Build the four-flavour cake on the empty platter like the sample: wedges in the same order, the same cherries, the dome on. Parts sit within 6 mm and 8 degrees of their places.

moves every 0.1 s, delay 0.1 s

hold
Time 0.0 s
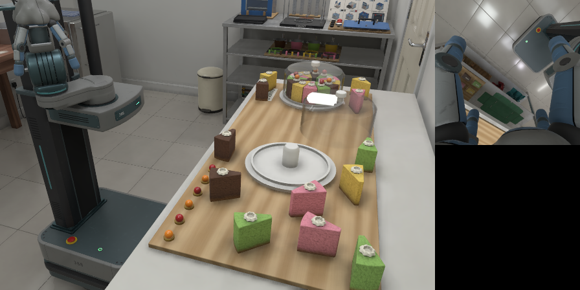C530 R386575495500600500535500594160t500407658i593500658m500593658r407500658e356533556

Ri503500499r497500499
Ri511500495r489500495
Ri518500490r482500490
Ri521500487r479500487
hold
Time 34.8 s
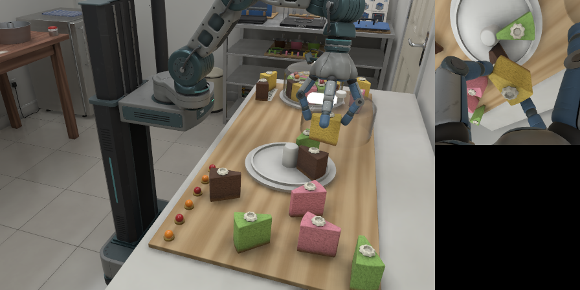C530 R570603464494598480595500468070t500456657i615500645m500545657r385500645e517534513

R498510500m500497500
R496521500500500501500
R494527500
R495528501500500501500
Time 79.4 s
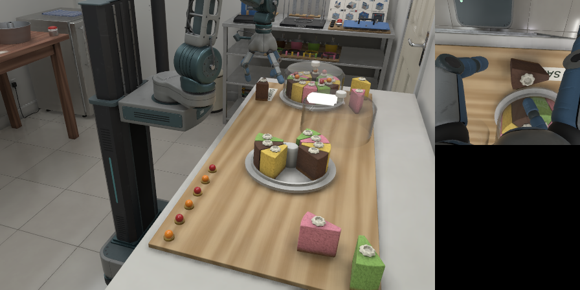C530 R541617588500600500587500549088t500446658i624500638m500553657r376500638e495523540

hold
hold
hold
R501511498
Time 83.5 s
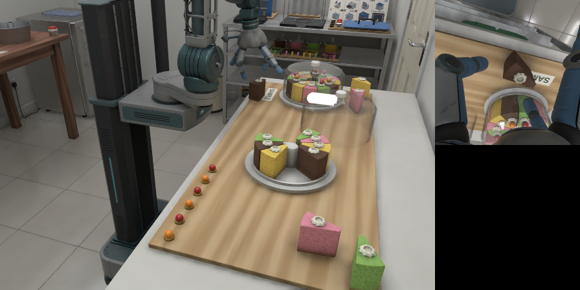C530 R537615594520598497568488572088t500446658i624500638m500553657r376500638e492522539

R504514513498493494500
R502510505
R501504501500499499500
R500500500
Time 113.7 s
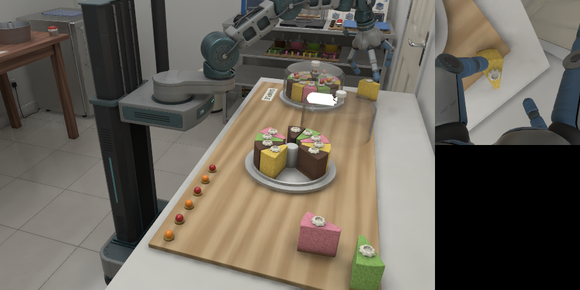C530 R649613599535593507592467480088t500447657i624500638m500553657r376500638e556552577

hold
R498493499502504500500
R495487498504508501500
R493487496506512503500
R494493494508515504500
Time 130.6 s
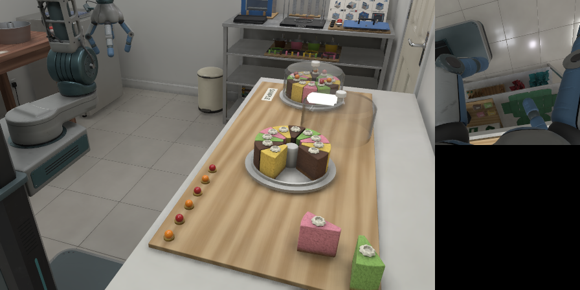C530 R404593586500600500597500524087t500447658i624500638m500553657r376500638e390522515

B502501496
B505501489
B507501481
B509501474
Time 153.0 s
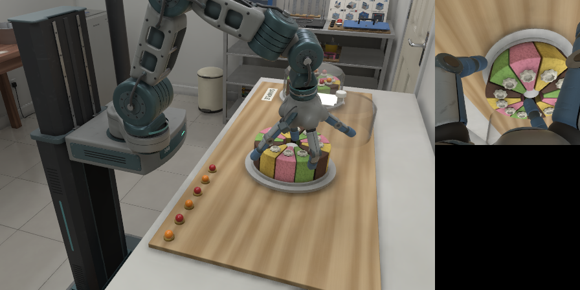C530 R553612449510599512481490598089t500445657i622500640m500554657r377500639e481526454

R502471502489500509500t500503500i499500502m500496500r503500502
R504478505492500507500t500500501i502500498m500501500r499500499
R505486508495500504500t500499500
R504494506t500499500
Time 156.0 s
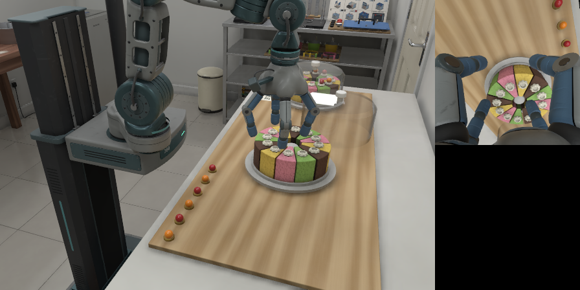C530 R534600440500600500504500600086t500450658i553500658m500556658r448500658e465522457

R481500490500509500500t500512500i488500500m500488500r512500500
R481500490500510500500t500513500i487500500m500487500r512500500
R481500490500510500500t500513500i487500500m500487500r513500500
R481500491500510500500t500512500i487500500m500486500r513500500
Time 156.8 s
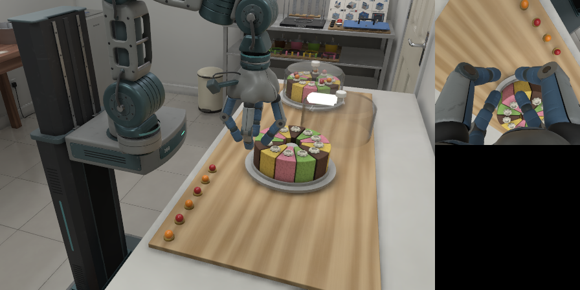C530 R519600432500600500531500595038t500473658i529500658m500530658r472500658e452522457

R481500490500510500500t500501500i498500500m500497500r502500500
R481499490500510500500m500498500r501500500
R481500490500510501500
R481500491500511501500t500499500
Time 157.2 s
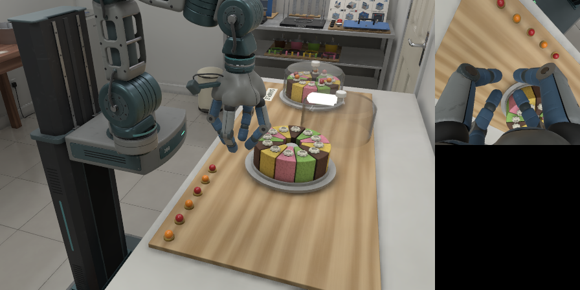C530 R510600427500600500547500588033t500474658i526500658m500527658r474500657e446522458

R481500491500510500500
R481500490500510500500
R481500490500509500500
R481500490500509500500
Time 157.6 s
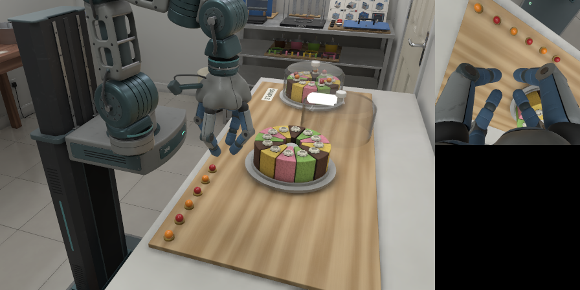C530 R503600424500600500558500582034t500474658i527500658m500526658r474500658e441522460

R481500491500509500500
R480500491500509501500
R481500491500508501500
R481500490500507500500
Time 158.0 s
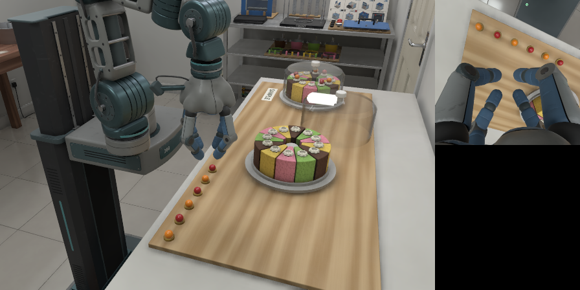C530 R494600419500600500569500573034t500474658i527500658m500526658r474500658e437522461

R481499490499507500500
R481499490499506500500
R481500491500505500500
R481501491500505500500
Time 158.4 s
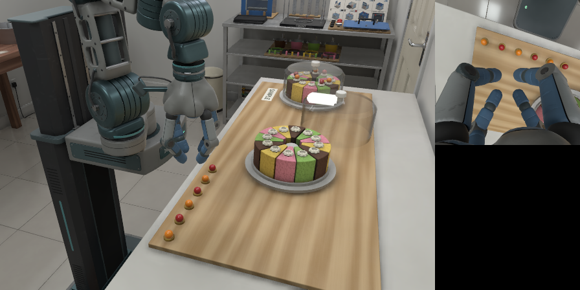C530 R486600415500600500575500566034t500474658i527500658m500526658r474500658e433523463

R482500491
R487506493500502501500
R493516496
R498526499
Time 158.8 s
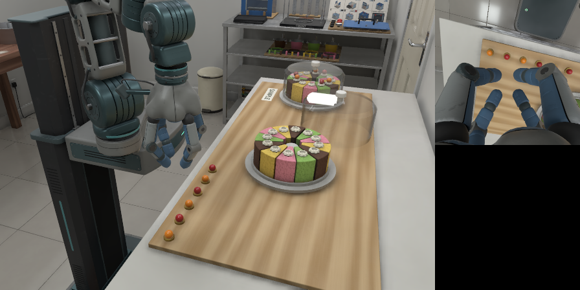C530 R480603412500600500577500564034t500474658i527500658m500526658r474500658e432522463

R500532500
R501535501
R501535500
R500533500
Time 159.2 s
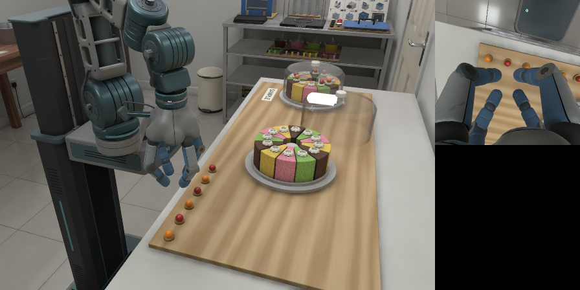C530 R480617412499600500577500564034t500474658i526500658m500526658r474500658e435522459

R499530500
R499522501
R500510501
hold
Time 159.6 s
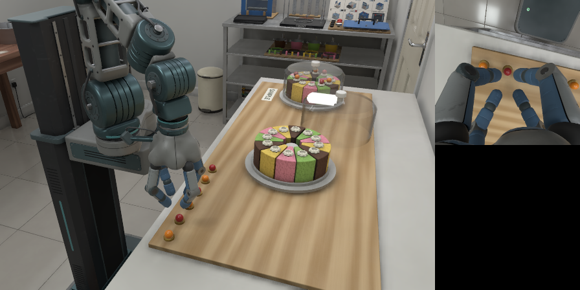C530 R480627412500600500577500564034t500474658i526500658m500526658r474500658e439522456

hold
hold
R500513499
R500526499e507501482
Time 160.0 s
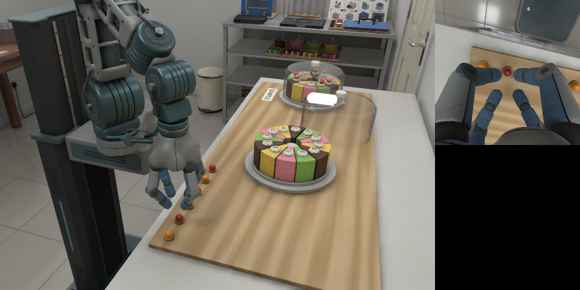C530 R480627412500600500577500564034t500474658i526500658m500526658r474500658e440522455

R500531500e508502478
R500526500e508503481
R500516501
hold
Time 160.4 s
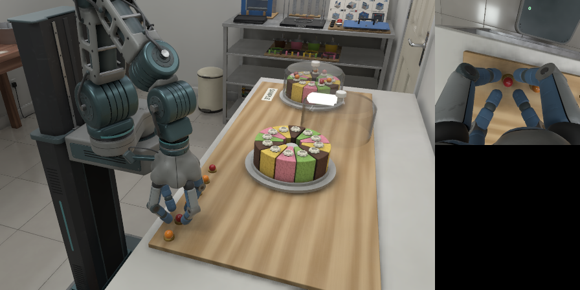C530 R480639412499600500577500564034t500474658i526500658m500526658r474500658e443523447

hold
Rt500505500i494500500m500494500r505500500
hold
Rt500505500i494500500m500494500r505500500
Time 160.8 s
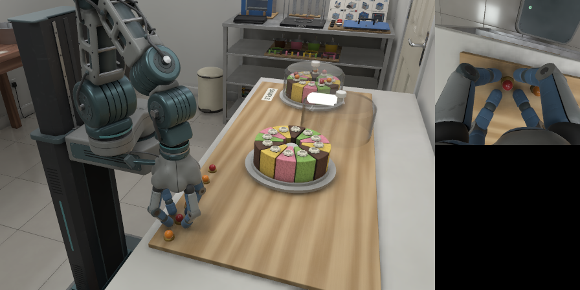C530 R480639412500600500577500564029t500476658i524500658m500524658r475500658e443523447

Rt500505500i494500500m500494500r505500500
Rt500505500i494500500m500494500r505500500
Rt500505500i494500500m500494500r505500500
Rt500506500i494500500m500499500r505500500
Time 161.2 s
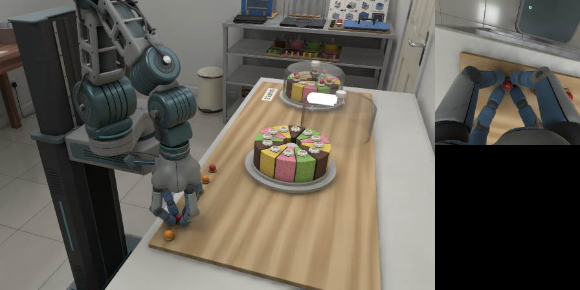C530 R480639412500600500577500564017t500482658i517500658m500518658r481500658e443523447

Rt500502499i497500498m500496498r502500499
Rt500502498i495500497m500494497r504500498
Rm500493497
Ri496500498m500495498
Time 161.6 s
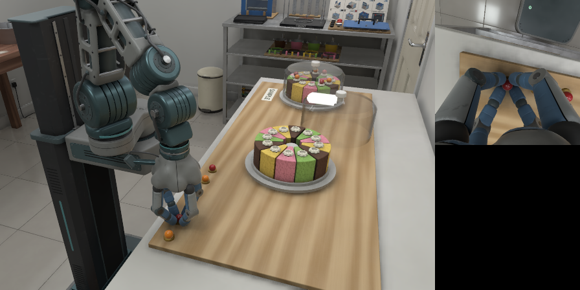C530 R480639412500600500577500564015t500483658i516500658m500517658r482500658e443523447

Rr503500498
hold
hold
R501488501
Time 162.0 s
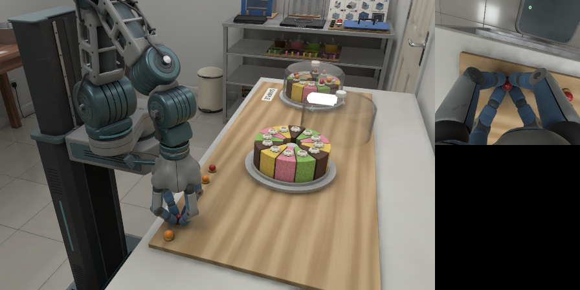C530 R480639412500600500577500564015t500483657i516500658m500517658r482500657e443523447

R504476503e484498511
R511464509500502500500
R519459515500505500500
R533459525500507500500
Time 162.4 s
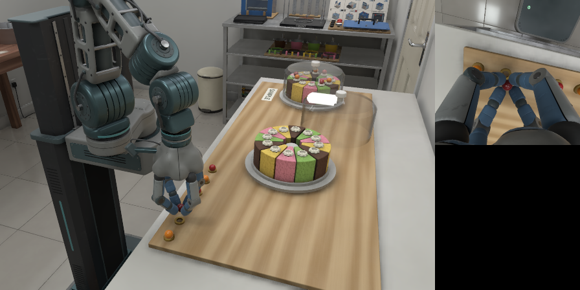C530 R483628415500600500579500562015t500483657i516500658m500517658r482500657e437522454

R543465534501509500500
R549472539501511500500
R552479541501513500500
R554485543500514500500
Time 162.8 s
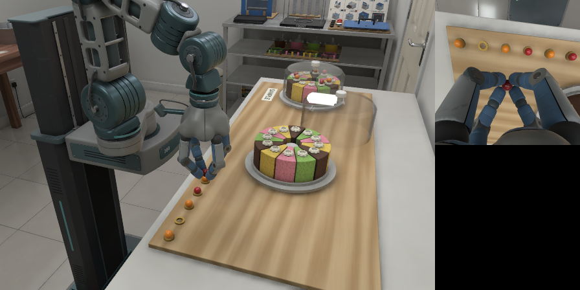C530 R500614428500600500586500550015t500483657i516500658m500517658r482500657e441522457

R554489543500514500500
R554493544501514500500
R554497543501514499500
R554499543501514499500
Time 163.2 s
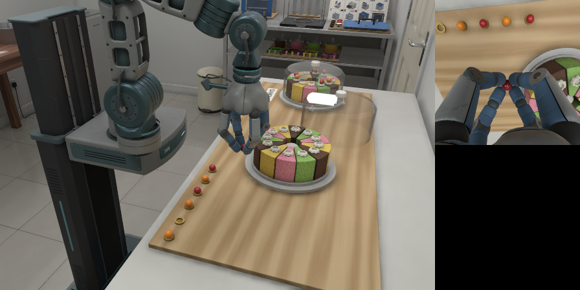C530 R525610449500600500596501529015t500483657i516500658m500517658r482500657e458522459

R554498543500513499500
R554497543500513500500
R554498543500512500500
R550499540500509499500
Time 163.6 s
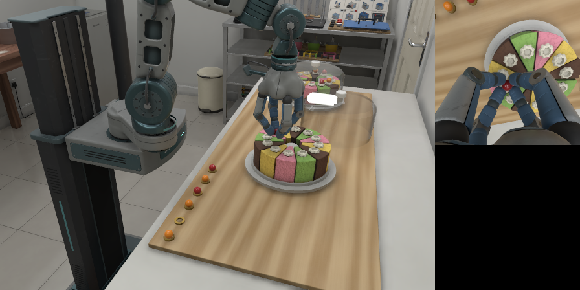C530 R548609467499600500599501511015t500483657i516500658m500517658r482500657e479523465

R544499536500507499500
R534501528
R525504520501502499500
R514504510
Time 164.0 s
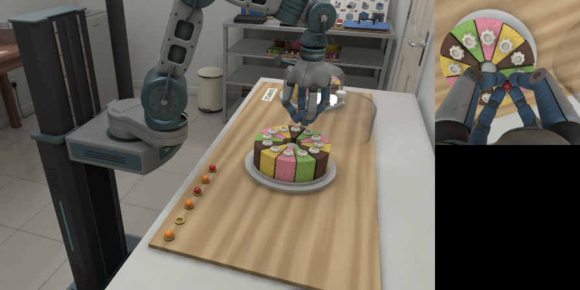C530 R562609479499600500600501505015t500483657i516500658m500517658r482500657e494526472

hold
hold
hold
hold
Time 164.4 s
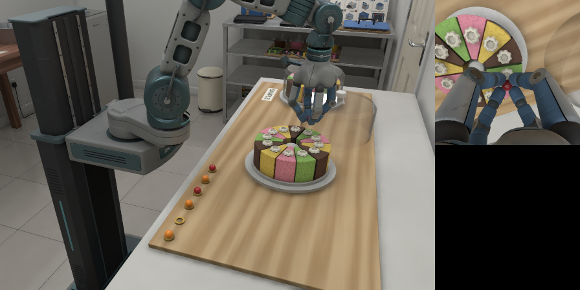C530 R564610480500600500600500504015t500483657i516500658m500517658r482500657e495527472

R500507499
R500515499
R500518500
R499515500
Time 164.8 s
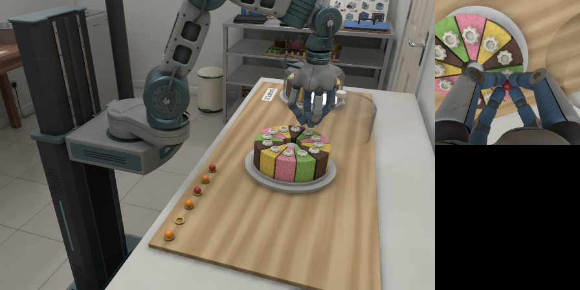C530 R564615480500600500600500504015t500483657i516500658m500517658r482500657e496527472

R499508500
Rt500501500i497500498r502500499
Ri499500500m500499500r501500500
Rt500499500i501500500m500501500r499500500
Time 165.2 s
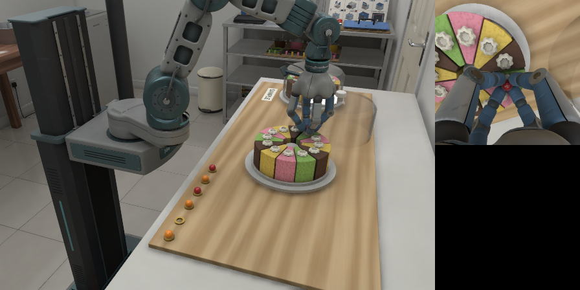C530 R564617480500600500600500504015t500483657i516500658m500517658r482500657e497527472

Rt500497500i503500500m500503500r497500500
Rt500495500i504500500m500504500r495500500
Rr496500500
Rt500498500i504500500m500504500r499500500
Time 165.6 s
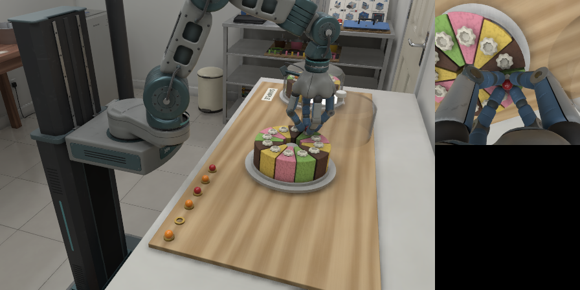C530 R564617480500600500600500504023t500478658i520500658m500521659r478500657e496527472

Rm500502499
hold
Rm500500499
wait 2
R496490499t500496500i504500500m500504500r495500500
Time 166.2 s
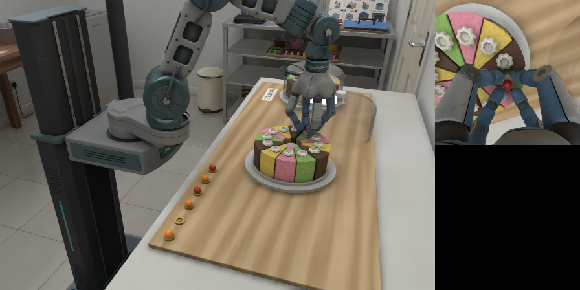C530 R564617480500600500600500504025t500478658i523500658m500522657r479500657e496527472

R490480496
R475476490500499500500t500496500
R461479484m500502500
R447484478500498500500
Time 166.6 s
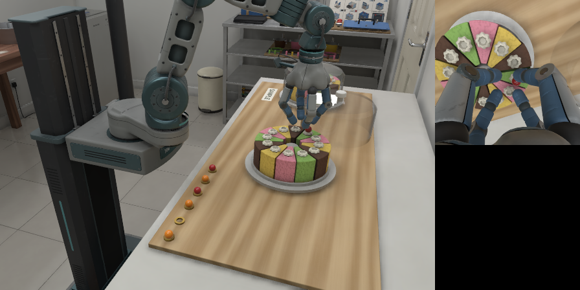C530 R555609476500600500600500505033t500474658i526500658m500526658r474500657e485524469

R439490475500497500500
R435495474500496501500
R435499474500496501500e436499482
R435502474500496501500
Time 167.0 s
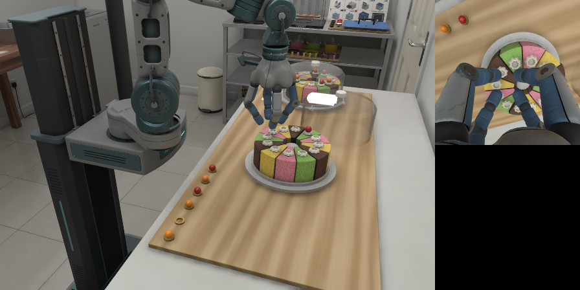C530 R529606466501600500600499510034t500473658i526500658m500526658r474500657e459522462

R434505473500496501500
R436512474500497501500
R441521476500497501500
R452531480500497501500e466501494
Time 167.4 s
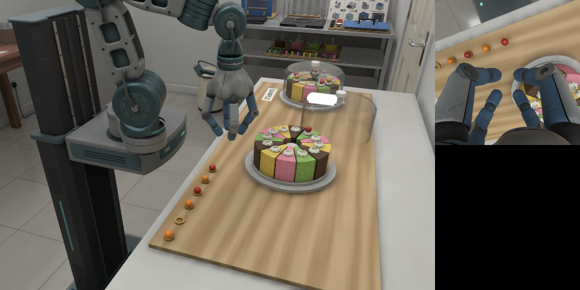C530 R503611455501600500599499515034t500473658i526500658m500526658r474500657e433525459

R466537486e485495492
R480536492500499501500e502493494
R491529497e510495496
R497517499
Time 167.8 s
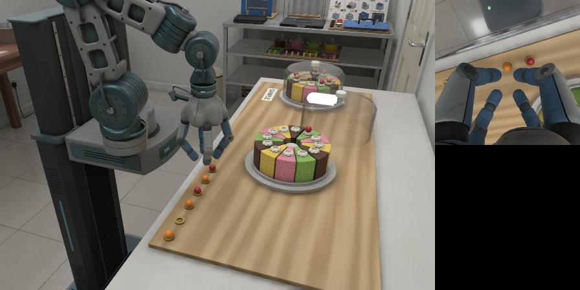C530 R493626451500600500599500517034t500473658i526500658m500526658r474500657e432522456

hold
R500500500
hold
hold
R501513501
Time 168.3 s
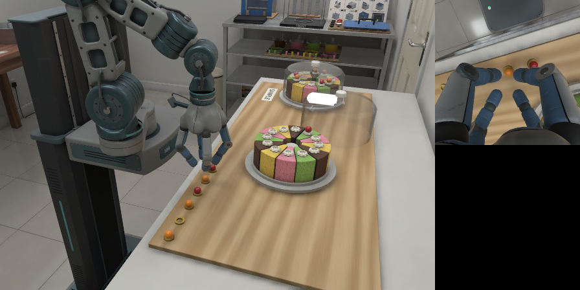C530 R493627451500600500599500517034t500473658i526500658m500526658r474500657e432522456

R501525502
R501530501
R500526500
R499516500
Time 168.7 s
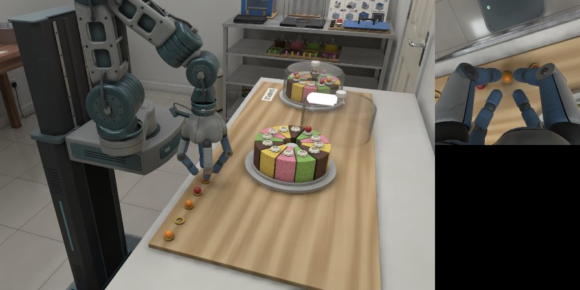C530 R493636451500600500599500517034t500473658i526500658m500526658r474500657e442522455

R500506501
hold
Rt500505500i494500499m500495500r505500500
hold
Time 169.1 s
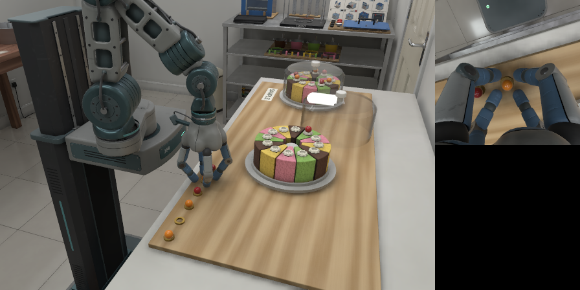C530 R493639452500600500599500517033t500474658i526500658m500526658r474500657e443522455

Rt500505500i494500500m500495500r505500500
Rt500505500i495500500m500495500r505500500
Rt500505500i495500500m500495500r505500500
Rt500505500i495500500m500495500r505500500
